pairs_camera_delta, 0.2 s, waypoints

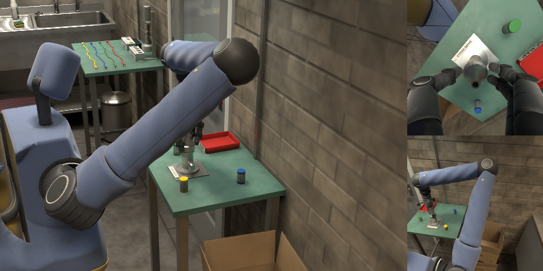R -58 27 1767, -1 90 43, 49 -37 79, 57, tips 0 -41 176, 15 39 178, -15 39 178. Camera 1789, 1 -90 -43

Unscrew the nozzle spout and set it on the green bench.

position x=+0 y=+0 z=+1 rotation rx=+0.1 ry=-0.2 rz=+0.0 grip=-2 thumb thumb_x=+0 thumb_y=+4 thumb_z=+0 index index_x=+0 index_y=-2 index_z=+0 middle middle_x=+0 middle_y=-2 middle_z=+0
